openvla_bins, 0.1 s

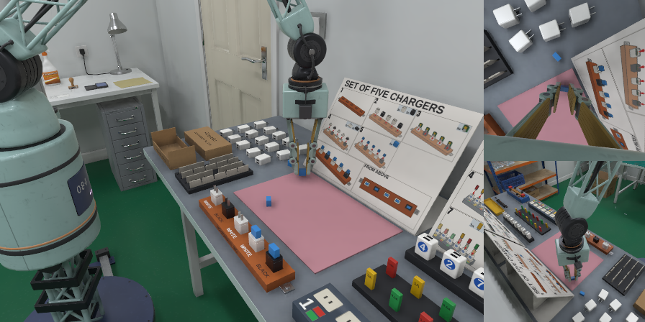R 181 13 1048, 5 89 45, 99 1 -12, 21. Base. Camera 536, -5 -89 -45

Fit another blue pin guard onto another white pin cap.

119 127 113 128 141 135 0 128 128 128
